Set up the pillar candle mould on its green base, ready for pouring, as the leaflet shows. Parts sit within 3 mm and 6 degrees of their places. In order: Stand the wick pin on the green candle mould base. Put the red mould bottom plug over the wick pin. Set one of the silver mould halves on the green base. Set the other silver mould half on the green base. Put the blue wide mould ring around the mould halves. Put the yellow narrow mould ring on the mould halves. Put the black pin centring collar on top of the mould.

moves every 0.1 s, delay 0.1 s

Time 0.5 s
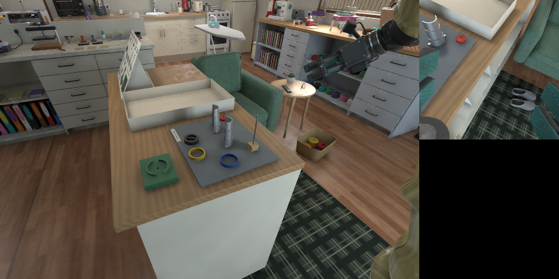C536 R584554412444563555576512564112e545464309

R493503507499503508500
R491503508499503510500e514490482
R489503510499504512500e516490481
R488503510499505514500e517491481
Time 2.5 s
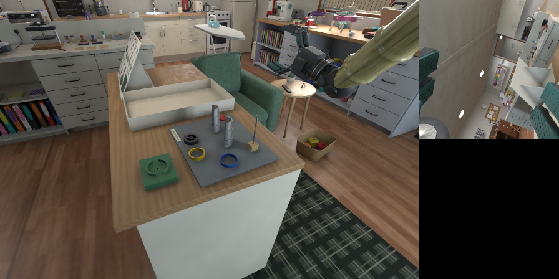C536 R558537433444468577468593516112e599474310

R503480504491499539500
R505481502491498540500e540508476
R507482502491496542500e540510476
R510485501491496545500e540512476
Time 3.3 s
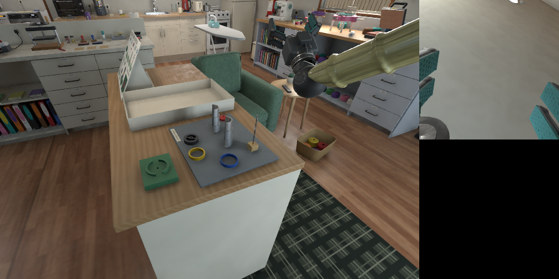C536 R564523433498452588401492493112e627490307

R507510500491497541500e524509480
R505515500491497540500e522508482
R502518499491498539500e521507482
R500520496491499538500e520507482
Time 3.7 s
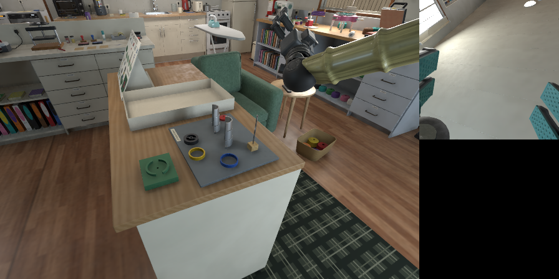C536 R567527432519470594426433494112e632495307

R498522495491500537500e519507482
R496523493491500536500e520508482
R493523490491501535500e520508482
R491523488491502535500e519509483
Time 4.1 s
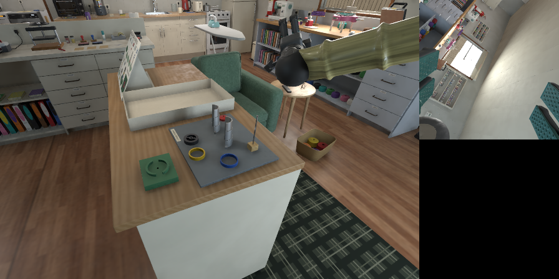C536 R566537429528497596474403504112e636499307

R490522487491503534500e519509483
R488521485491504532500e519509483
R487520483491505531500e518510484
R486519482491506530500e518510484
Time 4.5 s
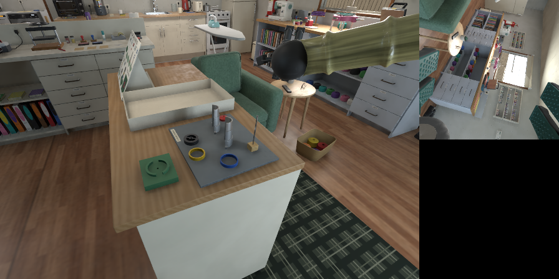C536 R561546421528524593526405517112e640503307

R485518481491506528500e518510484
R484517480491506527500e518511484
R484515479491506525500
R484513479490506523500
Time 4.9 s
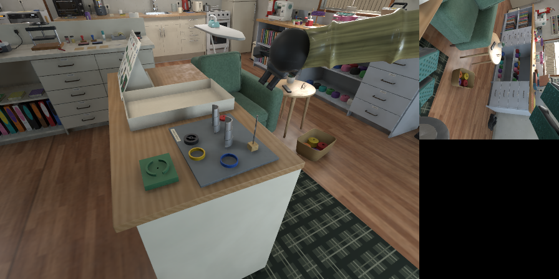C536 R554553412521546586565428523112e643507307

R484512479490507522500
R485510479491507520500
R486509480491506518500
R487508481491506517500
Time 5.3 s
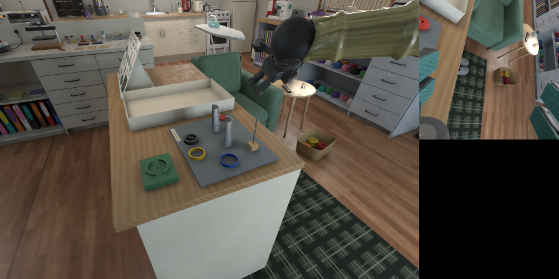C536 R547557401511563577587456523112e646509306

R487507482491506515500e515510488
R487505482492505513500
R489504484493505512500
R491503485493505511500
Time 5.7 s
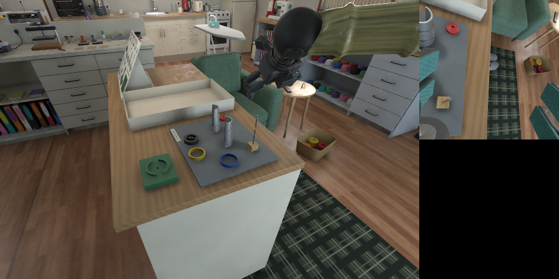C536 R542559392502573568596480518112e648512306

R492503487493504509500
R493503489494503508500e513509488
R494502491496503506500e512509489
R495502494496502505500
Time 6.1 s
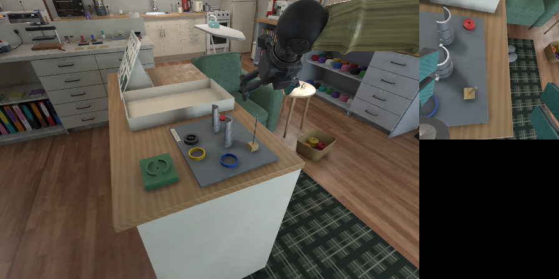C536 R539560386496579561599495513112e649514306

R496502495497501504500
R497501497498501502500
R498501499499501501500
hold
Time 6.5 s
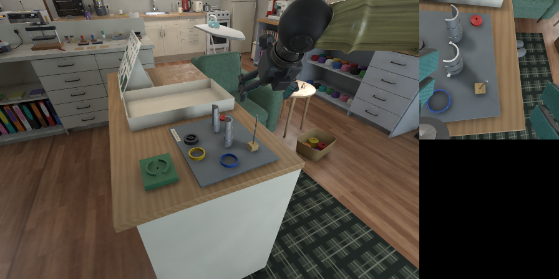C536 R537560384494581559599500511112e649514306

hold
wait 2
R500502502
R500503503
hold
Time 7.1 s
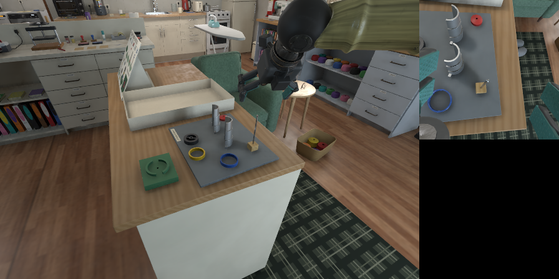C536 R537560384494581559599500511112e649514306

hold
hold
R499510502500500500460e512513495
R500521504499500500460e514523502
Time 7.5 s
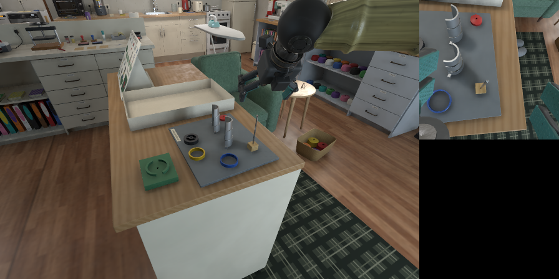C536 R537562384494581559599500511110e650516307

R502536506499500500460e514525502
R502547507500500500460
R501547508500500500460
R500542510500500500466
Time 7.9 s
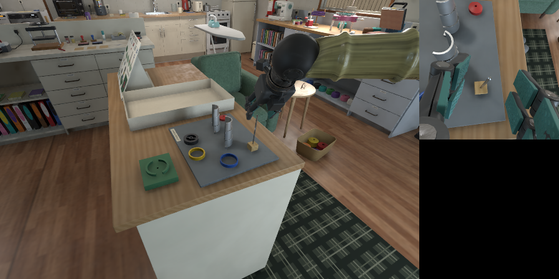C536 R538579387494581558599500511031e651524313

R499534513
R498525514
R498516511
R499509507
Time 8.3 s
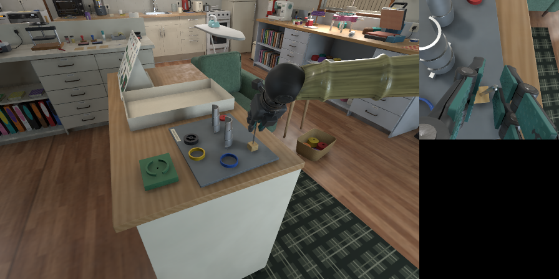C536 R537591392494581558599500511022e649526317

R500504503
hold
R499501501500500500478
hold
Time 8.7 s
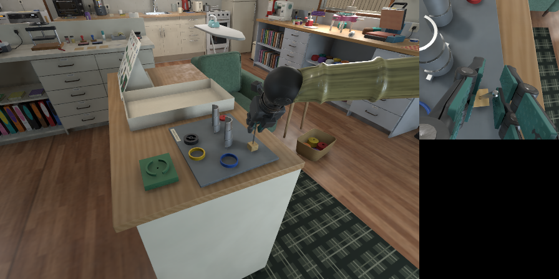C536 R537591392494581558599500511019e649526318

hold
hold
hold
hold
R500493501
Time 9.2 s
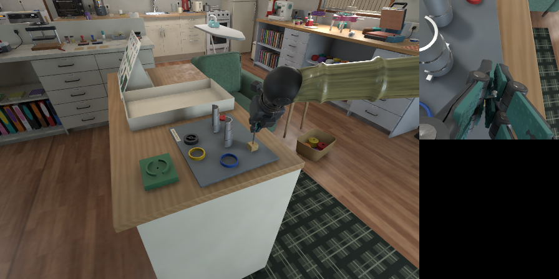C536 R537591392494581559599500511004e649526318

R499484501
R496474499499499500500
R489470497499498500500
R474476491500495501500
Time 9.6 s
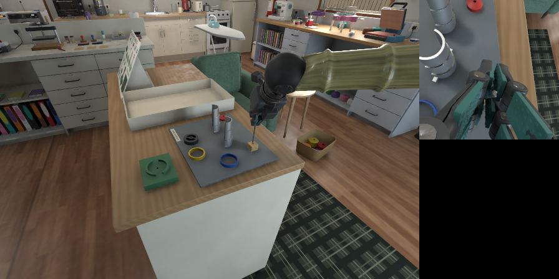C536 R535581391493581558599500512004e648522315

R461487485500491500500
R453495482500489500500e486481502
R451498480500489501500e483481504
R451499480500489501500e480479504
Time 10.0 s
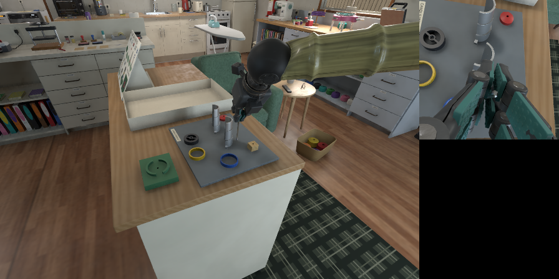C536 R516577383485581557596500527004e638513321

R450499480500488501500e478478504
R450500479500488500500e476478505
R450499480500489500500
R450499480499489501500
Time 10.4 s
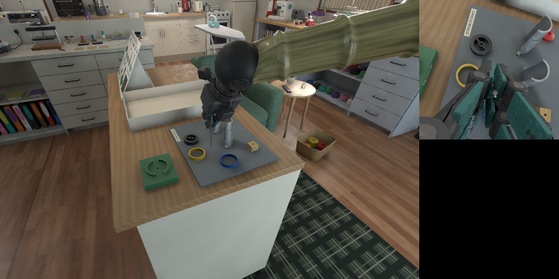C536 R495576374476581554591499542004e623504328

R451499480499489501500
R451499480500489501500
R451500480500489501500
R456503481500490501500
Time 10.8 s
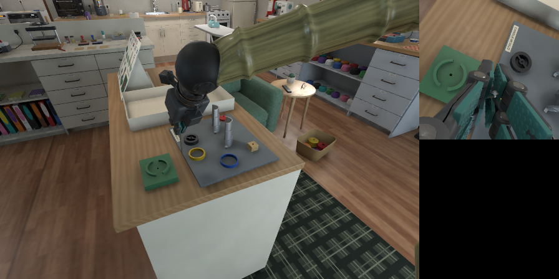C536 R473575364467581549583499556004e606496334

R464507485499492501500
R477514492e484493502
R490521497500498501500
R497518500
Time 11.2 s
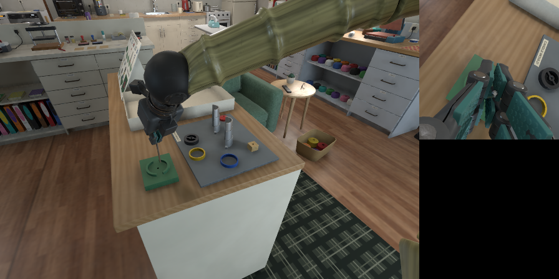C536 R462581359464581546578500562004e596496339

R500510501
R500505501
hold
hold
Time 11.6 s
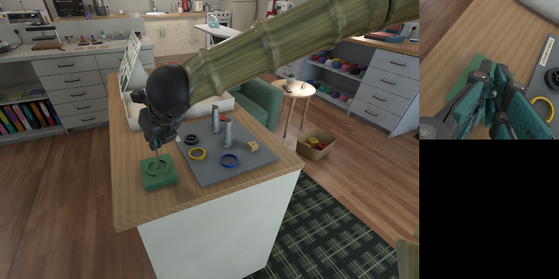C536 R462583359463581546578500563004e595497340

hold
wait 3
R498504504
R495507508
R492510513
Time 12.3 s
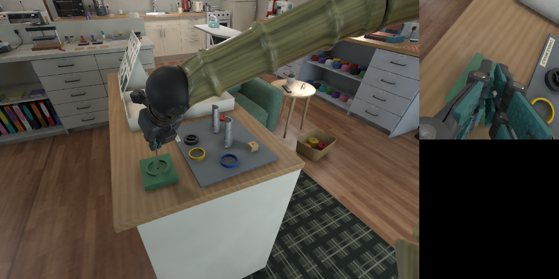C536 R461584361463581546578500563004e594497341

R491511515
R493512511
R497512505
R499509502
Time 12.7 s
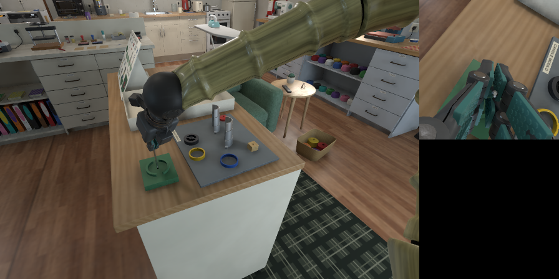C536 R458589365463581546578500563004e590499345

R500506502
hold
R500502501
hold
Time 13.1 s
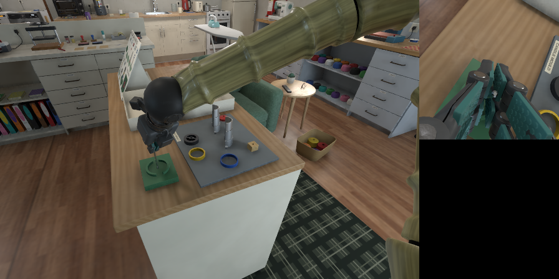C536 R458590365463581546578500563004e590500345

hold
R500504501
R500507501
R499507501
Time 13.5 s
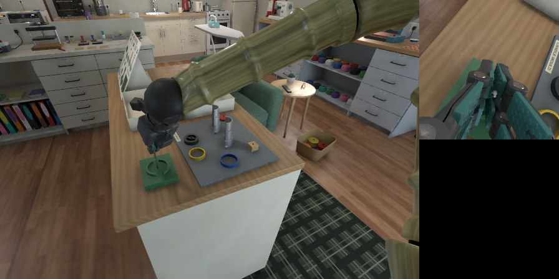C536 R458592365463581546578500563004e589500346

R499506501500500500518
hold
hold
hold
